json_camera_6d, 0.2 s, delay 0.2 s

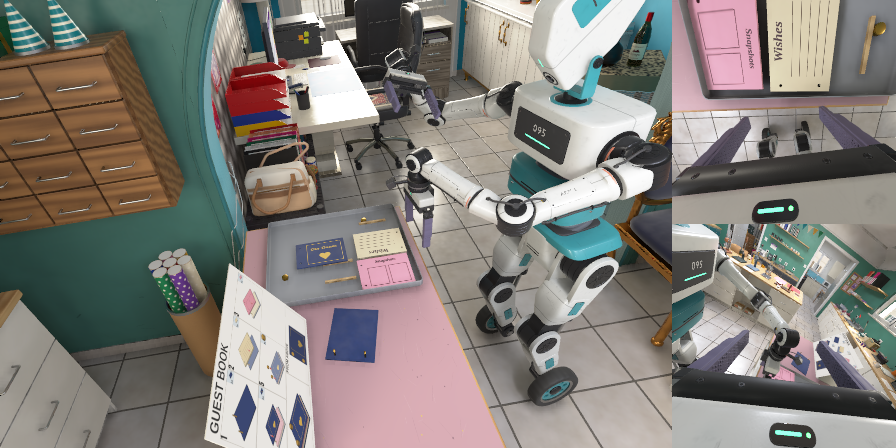R 245 -343 1195, 16 81 -56, -94 -5 -34, 128. L 265 20 1288, 11 78 62, -23 -58 78, 128. Base. Camera 917, -11 -78 -62
{"right": {"position": [0.245, -0.343, 1.195], "rotation": [0.306, -0.583, -0.752, -0.939, -0.055, -0.340], "gripper": 0.128}, "left": {"position": [0.265, 0.020, 1.288], "rotation": [-0.966, 0.228, -0.119, -0.234, -0.582, 0.779], "gripper": 0.128}, "base": [0.000, 0.000, 0.000]}

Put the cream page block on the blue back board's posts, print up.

{"right": {"position": [0.245, -0.344, 1.194], "rotation": [0.308, -0.583, -0.752, -0.938, -0.055, -0.341], "gripper": 0.128}, "left": {"position": [0.266, 0.020, 1.287], "rotation": [-0.966, 0.230, -0.118, -0.233, -0.584, 0.778], "gripper": 0.128}, "base": [0.060, 0.003, 0.112]}
